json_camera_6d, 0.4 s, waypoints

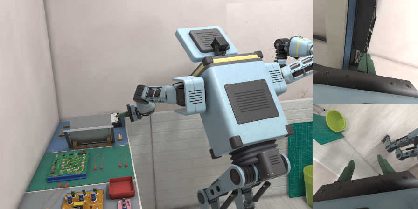R 761 -158 2051, 6 97 24, -33 24 -91, 67. L -254 79 2197, -96 26 -11, -22 -94 -26, 0. Base. Camera 1411, -6 -97 -24
{"right": {"position": [0.761, -0.158, 2.051], "rotation": [0.941, 0.023, -0.337, -0.332, 0.243, -0.911], "gripper": 0.067}, "left": {"position": [-0.254, 0.079, 2.197], "rotation": [0.177, 0.228, -0.957, -0.223, -0.938, -0.265], "gripper": 0.000}, "base": [0.000, 0.000, 0.000]}

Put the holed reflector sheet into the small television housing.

{"right": {"position": [0.761, -0.158, 2.051], "rotation": [0.938, 0.024, -0.346, -0.341, 0.243, -0.908], "gripper": 0.067}, "left": {"position": [-0.251, 0.094, 2.202], "rotation": [0.177, 0.229, -0.957, -0.147, -0.955, -0.256], "gripper": 0.000}, "base": [0.000, -0.001, 0.000]}
